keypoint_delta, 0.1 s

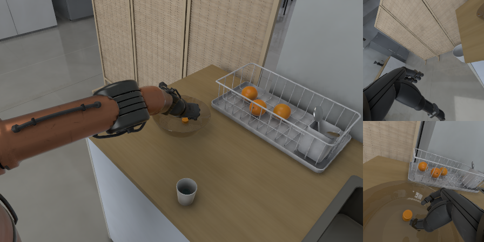R 56 683 830, -10 87 48, 98 0 21, 25, tips 12 13 105, 12 65 105, 5 36 62, -8 34 55. L -522 453 678, 0 100 0, -2 0 -100, 81, tips 13 10 103, 18 -89 104, 3 -89 105, -11 -90 102. Camera 741, 3 65 76, 100 -5 0

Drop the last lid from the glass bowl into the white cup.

R498510507505500502496500500t500500500m500500500r500500499 L500500500
